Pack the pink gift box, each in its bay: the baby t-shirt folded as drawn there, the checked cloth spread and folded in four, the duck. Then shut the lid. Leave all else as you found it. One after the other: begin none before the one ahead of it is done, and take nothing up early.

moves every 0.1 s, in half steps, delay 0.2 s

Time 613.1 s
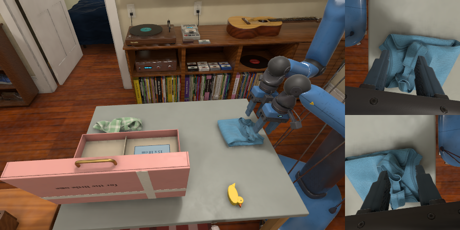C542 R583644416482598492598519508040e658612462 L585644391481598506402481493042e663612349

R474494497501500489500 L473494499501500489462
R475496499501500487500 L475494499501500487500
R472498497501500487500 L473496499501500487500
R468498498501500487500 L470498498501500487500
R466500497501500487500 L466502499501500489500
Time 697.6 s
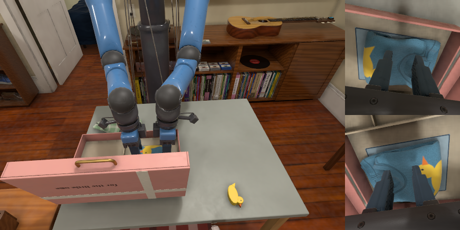C542 R465639359507600494492507599032e435591438 L490639361493599492508493401033e512589443

R499512488496500499500 L499512488496500499500
R499512488496500499500 L499514488496500499500
R499514490496500499500 L499512490496500499500
R499514490494500500500 L499514490496500499500
R499514490494500500500 L499514490494500500500
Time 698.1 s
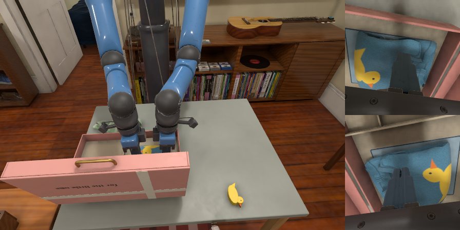C542 R464643356508599490492511599000e435591438 L490643358494599489507489401000e512588443

R500516492494500500500 L500516492494498500500
R500516492496500499500 L500518492
R500518494498500499500 L500516494496500501500
R500516494498500499500 L501516496
R501516496498500501500 L501518496
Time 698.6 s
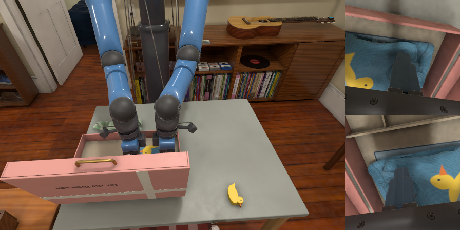C542 R464647354508599485492515598000e434591438 L490647356494599485508485401000e512588442

R501516496498500501500 L500516494498500499500
R501516498 L501516498
R499514498 L500516500
R499512498498500501500 L499514498
R499512498 L499510498498500501500
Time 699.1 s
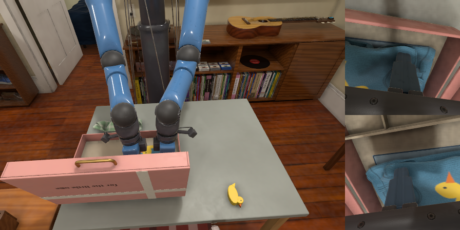C542 R465652352508598484492517598000e434590438 L490652355494598483508483402000e512588442

L500506500
hold
hold
R500500500
hold
hold
